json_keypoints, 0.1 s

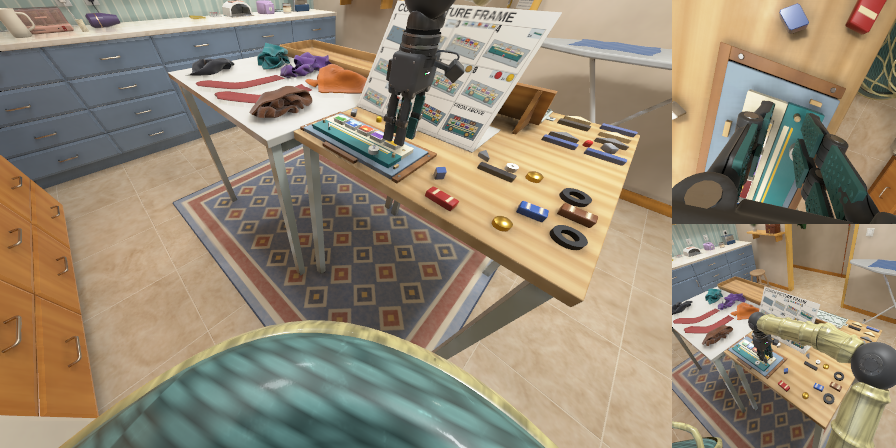R 624 85 899, 0 0 -100, -93 37 0, 32. Base. Camera 110 30 1135, 62 25 -74, 38 -92 0
{"arm": {"points": [623.5, 85.4, 1019.3, 647.7, 75.7, 899.4, 599.6, 95.0, 899.3]}, "base": [0.0, 0.0, 0.000]}

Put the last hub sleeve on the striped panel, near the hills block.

{"arm": {"points": [642.3, 29.4, 1019.9, 665.3, 18.5, 899.8, 617.9, 39.5, 900.0]}}
